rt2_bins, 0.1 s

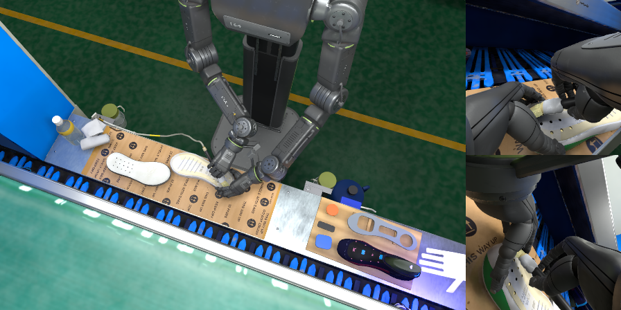R 443 -24 62, 27 -40 -87, 96 3 28, 8, tips 16 26 105, 16 50 105, 3 44 105, -9 39 99, -23 42 92. L 450 5 26, -13 -75 -65, -98 18 -1, 70, tips 13 2 105, 18 -80 106, 3 -81 105, -11 -81 102, -23 -79 90. Base. Camera 781 188 1252, -33 -14 -93, -35 94 -2

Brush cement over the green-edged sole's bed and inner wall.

0 125 128 128 128 128 132 255 128 128 128 128 128 128 128 128 128 128 130 129 128 128 128 128 128 128 128 128 128 81 128 128 128 128 128 128 128 128 128 128 128 128 128 128 128 128 128 128
